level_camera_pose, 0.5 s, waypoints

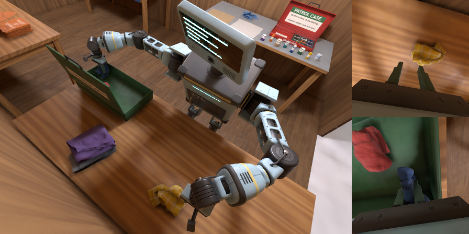R -450 867 1003, 8 100 -6, -82 10 57, 16. L 146 723 101, 1 100 0, -82 1 58, 39. Base. Camera 941, 9 81 58, 99 -11 0
R388717501508600494418510557016 L536681275501600500418501558039 B500500500

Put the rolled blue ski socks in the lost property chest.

R389719500508600494418510557008
